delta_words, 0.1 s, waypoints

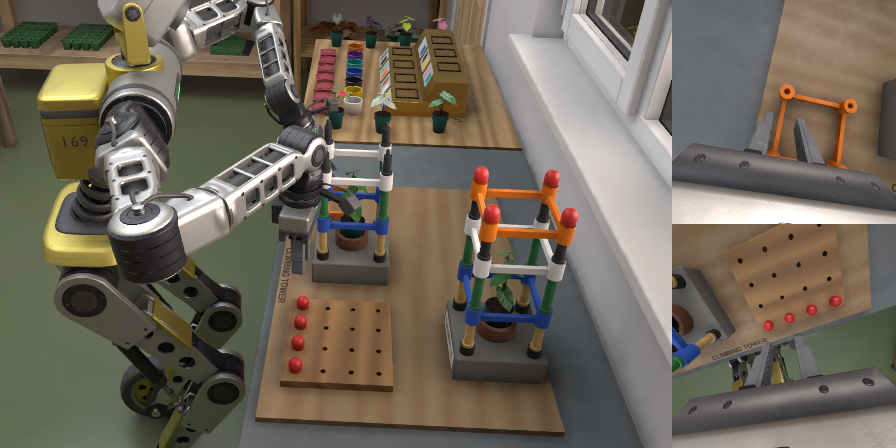R -41 689 913, -1 100 0, -17 0 -99, 30. L 7 781 1384, 53 85 -2, -4 0 -100, 30. Base. Camera 854, 1 56 83, 100 -3 0

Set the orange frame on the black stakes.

R right 1 up 2 tipright 1 L left 4 down 34 B500500500
